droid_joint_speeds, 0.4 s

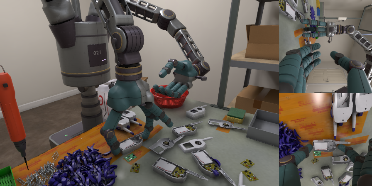R joints 10 69 -13 72 -12 35 -85, 775 -353 30, 0 0 -100, 17 98 0, 106, tips 0 -69 232, 37 164 207, 0 66 234, -37 164 207. L joints 34 97 35 54 20 76 48, 718 -61 168, -12 -99 0, 0 0 100, 39, tips 0 35 231, 37 -33 234, 0 -33 234, -37 -33 234. Torso joints 222. Camera 1157 -752 415, -61 71 -35, 77 64 -2

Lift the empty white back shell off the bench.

[0.00, 0.00, 0.00, 0.00, 0.00, 0.00, 0.00, 0.53, 0.000, 0.012, 0.000, 0.000, 0.000, 0.000, 0.000, -0.016, 0.000, 0.000, 0.000, 0.000, 0.00, 0.00, 0.00, 0.00, 0.00, 0.00, 0.00, 0.80, 0.000, 0.000, 0.000, 0.000, 0.000, 0.000, 0.000, 0.000, 0.000, 0.000, 0.000, 0.000, 0.000]
